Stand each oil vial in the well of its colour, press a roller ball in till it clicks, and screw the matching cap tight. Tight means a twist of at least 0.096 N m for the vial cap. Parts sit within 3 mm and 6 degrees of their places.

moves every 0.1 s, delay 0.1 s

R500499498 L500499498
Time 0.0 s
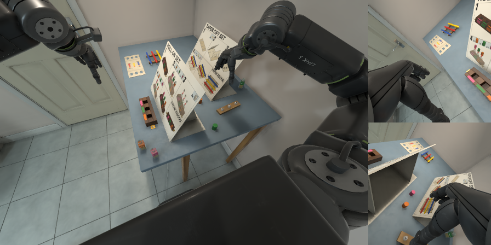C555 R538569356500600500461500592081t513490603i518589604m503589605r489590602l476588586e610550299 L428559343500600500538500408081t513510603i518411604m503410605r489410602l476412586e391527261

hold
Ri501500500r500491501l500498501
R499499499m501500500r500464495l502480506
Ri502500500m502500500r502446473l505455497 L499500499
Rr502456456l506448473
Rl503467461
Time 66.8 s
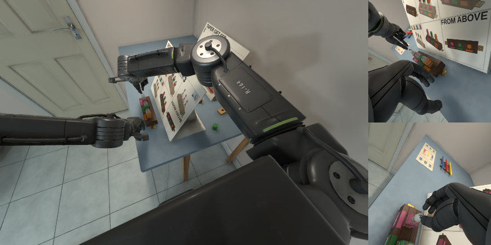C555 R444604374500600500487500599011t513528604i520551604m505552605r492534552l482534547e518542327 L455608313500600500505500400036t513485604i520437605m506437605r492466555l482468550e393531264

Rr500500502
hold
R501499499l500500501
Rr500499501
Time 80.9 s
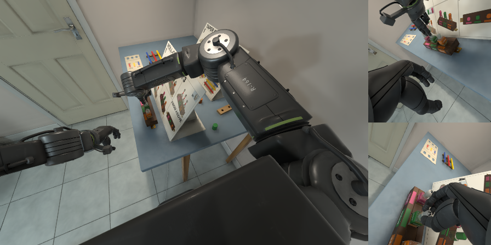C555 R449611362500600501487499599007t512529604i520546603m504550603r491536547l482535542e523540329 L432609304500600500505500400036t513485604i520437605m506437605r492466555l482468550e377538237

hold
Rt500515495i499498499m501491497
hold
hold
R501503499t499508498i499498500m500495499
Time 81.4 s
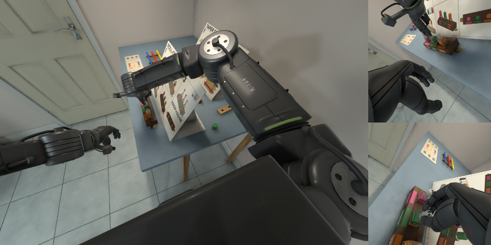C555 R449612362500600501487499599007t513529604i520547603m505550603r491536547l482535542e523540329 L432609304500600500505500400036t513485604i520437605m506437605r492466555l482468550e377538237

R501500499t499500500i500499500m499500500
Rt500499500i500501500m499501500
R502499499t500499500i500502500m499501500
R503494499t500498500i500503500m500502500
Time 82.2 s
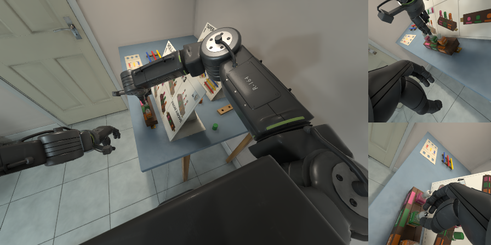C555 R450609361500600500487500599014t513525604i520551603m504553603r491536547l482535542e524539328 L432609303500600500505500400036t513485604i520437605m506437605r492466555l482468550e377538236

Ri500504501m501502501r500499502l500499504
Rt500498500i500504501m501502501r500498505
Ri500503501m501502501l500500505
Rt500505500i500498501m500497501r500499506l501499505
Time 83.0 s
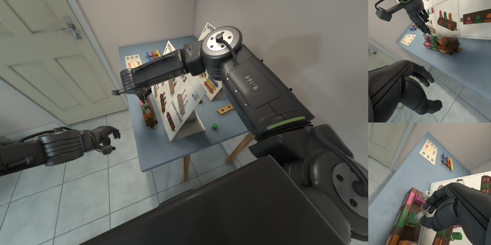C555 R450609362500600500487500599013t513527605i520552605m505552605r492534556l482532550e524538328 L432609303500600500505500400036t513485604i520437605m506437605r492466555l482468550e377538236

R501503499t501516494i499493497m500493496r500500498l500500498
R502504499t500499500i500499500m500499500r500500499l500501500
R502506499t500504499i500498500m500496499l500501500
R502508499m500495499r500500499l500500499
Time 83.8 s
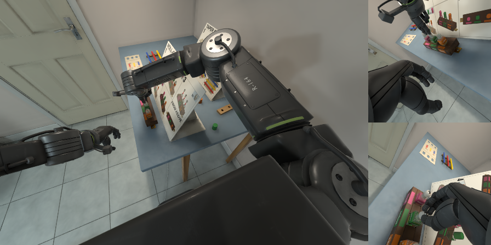C555 R449610362500600501487499599005t513531603i520547605m505549605r492534554l482533548e524540329 L432609304500600500505500400036t513485604i520437605m506437605r492466555l482468550e376538237

hold
R501503499t500502500i500499500m500498500
R502498499t500501500i500500501m500500501r500499500l499500500
R501491500t500499500i500501500m500501500e500492499
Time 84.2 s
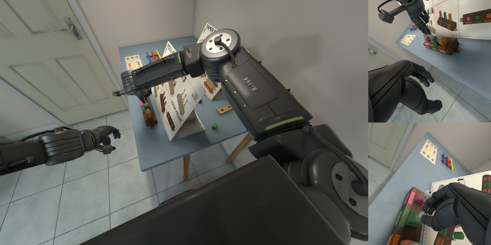C555 R449610362500600500487500599006t513531603i520548605m505550605r492534553l482533548e524540329 L432609304500600500505500400036t513485604i520437605m506437605r492466555l482468550e376538237

R501485500t500498500i500502500m500502500
R501481499
R502480498i500503500m500502500r500500501l501500501
R502483498t500498501
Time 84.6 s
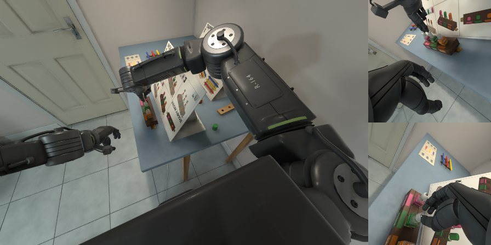C555 R450606361500600500487500599009t513529603i520550605m505552606r492533553l481533548e525537328 L432610303500600500505500400036t513485604i520437605m506437605r492466555l482468550e377538236

R502488499i500502500r500500502l501500501
R501494500t500498501l500500501
Ri500501500l500500501
hold
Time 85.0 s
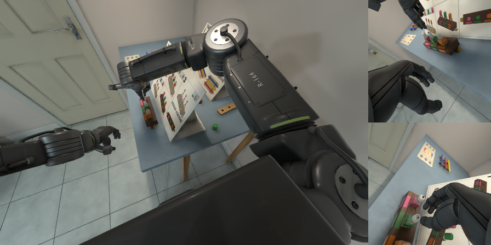C555 R450603361500600500487500599013t513527604i520552605m505552605r492533555l482533549e525535328 L432610303500600500505500400036t513485604i520437605m506437605r492466555l482468550e377538236

hold
R508485500t500497500i500503501m500502500 L494496496
R516471501t500492500i500508501m500508500 L486493493
R527455503t500491500i500509500m500509500e530474500 L473496487e490510462
R537448504500499500500e537464497 L464501483e490517450
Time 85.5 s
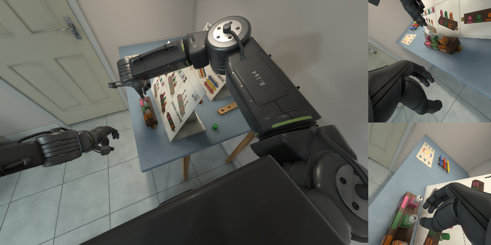C555 R451599362500600500487500599019t513524605i520555606m505555605r492533555l482533550e528533328 L430609302500600500505500400036t513485604i520437605m506437605r492466555l482468550e376538234

R545444505e543458493 L457504481e491523443
R549444506e548462491 L456504481e495520444
R553446506e552469490 L461502483
R555448506e554476488 L470500486
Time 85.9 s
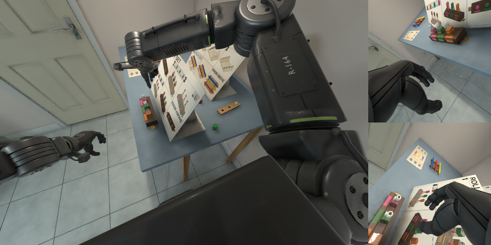C555 R464582364500600501486499599032t513517605i520562605m505562605r492533555l482533550e541520327 L417609297500600500505500400036t513485604i520437605m506437605r492466555l482468550e373544216

R558451506500500500500e554474483 L482500491
R561454505e555478480
R565460504500499500500e558486479 L498499498
R568468502e561498480
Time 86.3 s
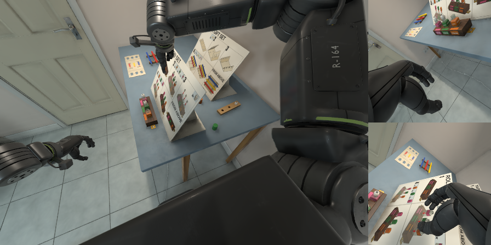C555 R482566366499600501486499599032t513517605i520562605m505562605r492533555l482533550e559512322 L409610294500600500505500400036t513485604i520437605m506437605r492466555l482468550e373547207

R572481501499499500500e563509480
R573494501499499500500e563517479 L501499500
R573509501
R571521501
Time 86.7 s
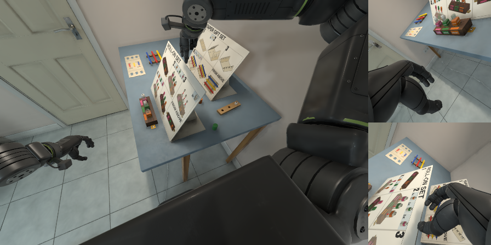C555 R504558367499600501485499599032t513517605i520562605m505562605r492533555l482533550e579513315 L409609294500600500505500400036t513485604i520437605m506437605r492466555l482468550e373547207

R568531501
R564538502
R561543503
R558547504
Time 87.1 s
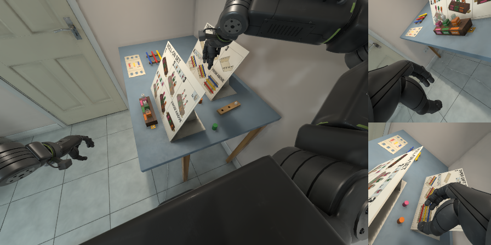C555 R526566368498600501484499599032t513517605i520562605m505562605r492533555l482533550e598525308 L409609294500600500505500400036t513485604i520437605m506437605r492466555l482468550e373547207

R556549505
R554551506
R553551507500501499500
R552552507
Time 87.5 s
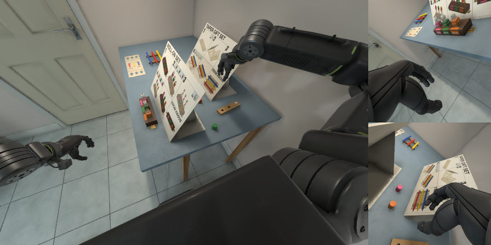C555 R544582370499600500484499599032t513517605i520562605m505562605r492533555l482533550e609540300 L409609294500600500505500400036t513485604i520437605m506437605r492466555l482468550e373547207

R551553507
R550554507500501499500
R548555507
R544554507500502499500
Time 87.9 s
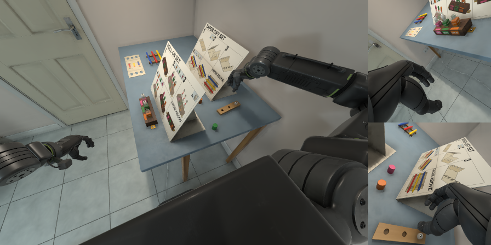C555 R561599373499600500485500599032t513517605i520562605m505562605r492533555l482533550e614550292 L409609294500600500505500400036t513485604i520437605m506437605r492466555l482468550e373547207

R535548506
R525540504
R514526502
hold
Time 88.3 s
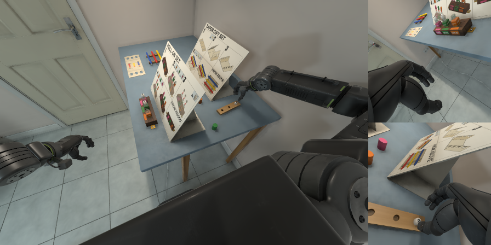C555 R573616375500600500487500599032t513517605i520562605m505562605r492533555l482533550e615552290 L408609294500600500505500400036t513485604i520437605m506437605r492466555l482468550e373547207

hold
hold
hold
hold
hold
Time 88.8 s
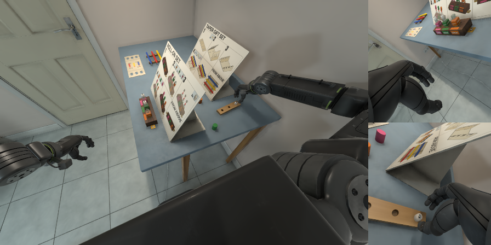C555 R575619375500600500487500599032t513517605i520562605m505562605r492533555l482533550e615552291 L409609294500600500505500400036t513485604i520437605m506437605r492466555l482468550e373547207

R498499499
hold
hold
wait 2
R500507499t500503500m500499500
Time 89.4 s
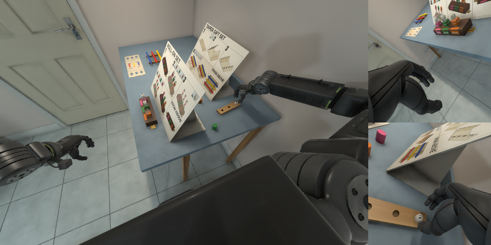C555 R574619375500600500487500599032t513517605i520562605m505562605r492533555l482533550e615552291 L409609294500600500505500400036t513485604i520437605m506437605r492466555l482468550e373547207

R501516500t501509499i499497500m500496499
R501523500t500503500i500498500m500497500
R501523500t500506499i500497500m500497499
R500516499t499497500m500500501
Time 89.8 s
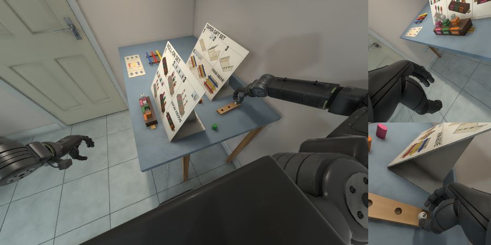C555 R574624376500600500487500599024t513522604i520560605m505559605r492533555l482533550e614552293 L409609294500600500505500400036t513485604i520437605m506437605r492466555l482468550e373547207

Ri500499500m500501500
Rm500501500
Rt500499500
hold
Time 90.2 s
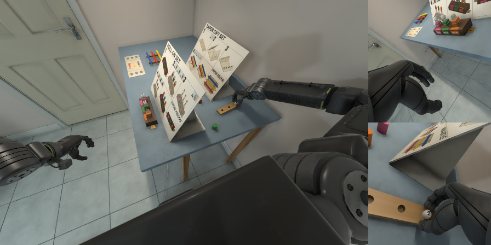C555 R575628375500600500487500599026t512520604i520558605m505559605r492533555l482533550e613551294 L409609294500600500505500400036t513485604i520437605m506437605r492466555l482468550e373547207

Rm500499500
Rt500505500i500495500m500495500
R500500500t500510500i500490500m500490500
Rt501504500i500498500m500499500
Rt501510497i499496498m500498499r500501498l500500499
Rt502517494i498493497m499497498r500500497l501500498
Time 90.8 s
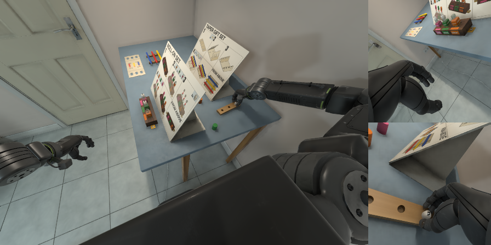C555 R574628376500600500487500599019t512522605i521555606m505553605r492533555l482533550e613551294 L409609294500600500505500400036t513485604i520437605m506437605r492466555l482468550e373547207

Rt502518493i498491497m499495497
Rr500500498l501501498
Rr500500498l501500498
R501498499t503516495m500498500r500500498l500500498
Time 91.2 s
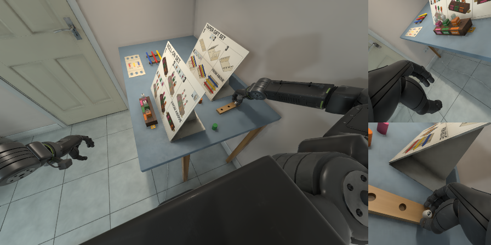C555 R574628376500600500487500599017t512525604i520558606m505551603r492534552l483533548e613551295 L409609294500600500505500400036t513485604i520437605m506437605r492466555l482468550e373547207

R501496499r500500498l500500498
R500493499
R500491499t500509498m500493498r500500498l500500498
R500488499t499505499i500496500m500493498r500501498l500501498
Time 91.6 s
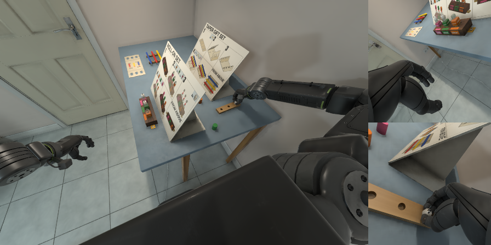C555 R575627376500600500487500599009t514531602i519552604m504553604r492534550l482533545e613551294 L409609294500600500505500400036t513485604i520437605m506437605r492466555l482468550e373547207

R500485499
R499485499t499508497i500495499
Rt499510497m500493498r500501499l500501499
R500495499
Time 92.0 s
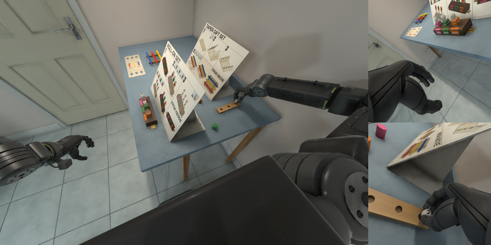C555 R575623376500600500487500599009t513530603i520551605m504552604r492535548l482534543e614552292 L409609294500600500505500400036t513485604i520437605m506437605r492466555l482468550e373547207

hold
Rt500512496i499495499m500492496r499501499
hold
R499497499t500513496m500491496
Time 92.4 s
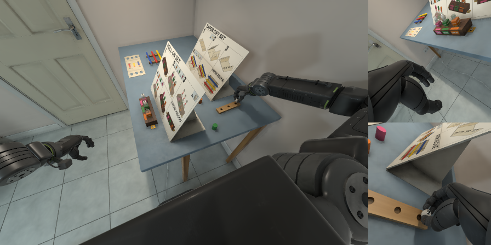C555 R575622376500600500487500599009t513530603i520551605m504551605r492535547l482535543e615552292 L409609294500600500505500400036t513485604i520437605m506437605r492466555l482468550e373547207

R495485498
R489470497t500514495i499495498m500491496
R480454495
R473444493i499494498m500490495
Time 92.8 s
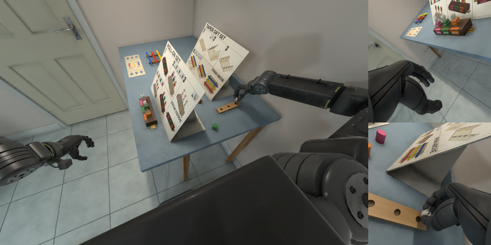C555 R573618375500600500487500599008t513530604i520550605m505551604r491536547l482535543e615552291 L409609294500600500505500400036t513485604i520437605m506437605r492466555l482468550e373547207

R466439492t501516494
R463437491
R460438491500499500500t500516494
R458439490m500489495
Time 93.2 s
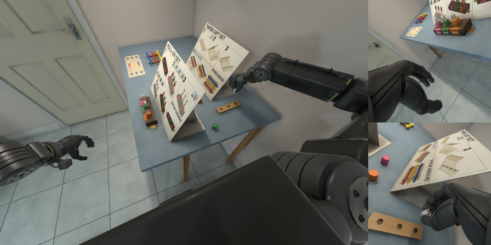C555 R564600374500600500487500599008t513530604i520550605m505551604r491536547l482535543e615550292 L409609294500600500505500400036t513485604i520437605m506437605r492466555l482468550e373547207

R456440490
R454441490
R453443489500500501500
R451445488
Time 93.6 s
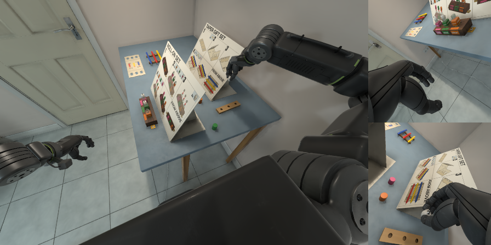C555 R550580371500600501486499599008t513530604i520550605m505551604r491536547l482535543e611544298 L409609294500600500505500400036t513485604i520437605m506437605r492466555l482468550e373547207

R448448487e470463527
R445452487500500500500e465454525
R441458486500501499500e459444521
R437465485e453437515
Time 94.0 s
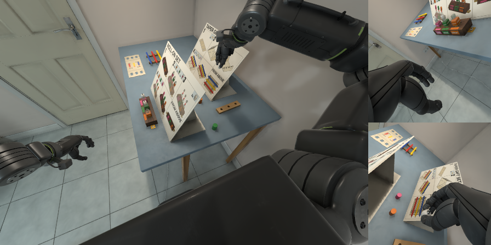C555 R533563367499600501487499599008t513530604i520550605m505551604r491536547l482535543e602533306 L409609294500600500505500400036t513485604i520437605m506437605r492466555l482468550e373547207

R434476484e447437511
R432487484500501499500e442446511
R432501484500502499500e440461514
R433513484e438475517
